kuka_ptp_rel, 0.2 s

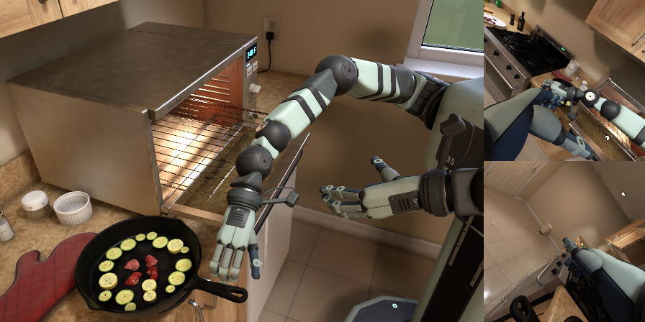R joints 114 2 35 56 -7 -20 -47, 687 51 1071, 23 24 -94, 57 76 33, 0, tips 55 80 67, 19 68 88, 4 71 93, -11 66 88. L joints 145 56 53 118 20 -11 34, 496 78 1251, 0 -96 -27, -94 -9 32, 81, tips 13 10 103, 18 -89 104, 3 -89 105, -11 -90 102. Torso joints 763. Camera 831 470 1621, -29 -77 -57, -93 36 -1

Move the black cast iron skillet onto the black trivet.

END
